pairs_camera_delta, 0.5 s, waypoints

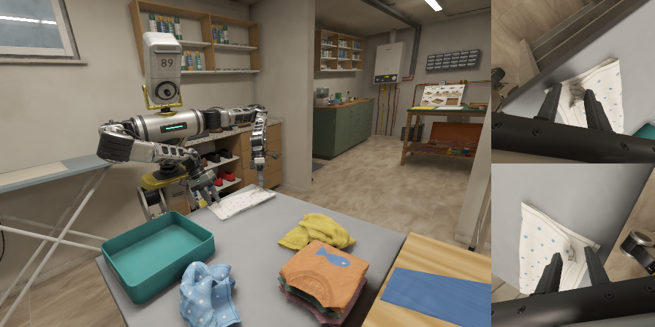R -131 155 932, 47 87 15, -82 36 44, 35. L 72 99 1052, 8 99 -11, -2 -11 -99, 35. Base. Camera 460, -7 -95 -31

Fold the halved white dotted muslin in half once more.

R: position x=-17 y=-8 z=+4 rotation rx=+0.2 ry=+0.3 rz=+0.6 grip=+25 | L: position x=-1 y=-13 z=+13 rotation rx=+0.3 ry=-0.5 rz=-0.4 grip=+24 | base forward=+0 left=+0 turn_left=+0.0
